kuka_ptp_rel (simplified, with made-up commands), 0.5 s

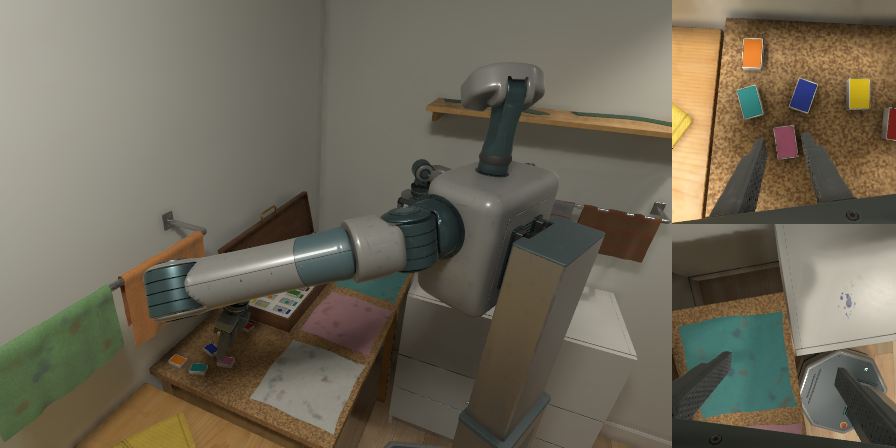R joints 42 59 -42 122 72 -105 -47, 484 -358 215, 0 0 -100, -99 -14 0, 128. L joints 74 64 -112 111 51 -61 101, 522 439 61, 20 15 -97, 62 -79 0, 43. Torso joints 882. Base. Camera -319 782 910, 66 -60 -44, -65 -75 4

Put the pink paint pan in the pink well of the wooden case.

R: PTP_REL {A1 -0.02, A2 0.03, A3 0.01, A4 0.08, A5 0.00, A6 0.00, A7 0.05}
L: PTP_REL {A1 -1.99, A2 -2.07, A3 -1.51, A4 -3.36, A5 -1.77, A6 3.09, A7 1.40}
